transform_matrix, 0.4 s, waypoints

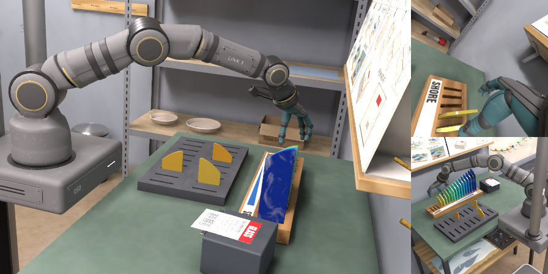R 604 332 118, 6 -5 -100, 64 77 0, 73, tips 13 -4 105, 18 82 106, 3 82 105. Base. Camera 652 -805 498, -23 91 -34, 96 27 8
matrix: -0.769 0.637 0.056 0.604 0.635 0.771 -0.049 0.332 -0.074 -0.002 -0.997 0.118; gripper: 0.073; thumb: 0.013 -0.004 0.105; index: 0.018 0.082 0.106; middle: 0.003 0.082 0.105
base: 0.000 0.000 0.000

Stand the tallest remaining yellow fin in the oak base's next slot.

matrix: -0.983 0.178 0.051 0.575 0.178 0.984 -0.009 0.309 -0.052 0.000 -0.999 0.122; gripper: 0.074; middle: 0.003 0.083 0.105
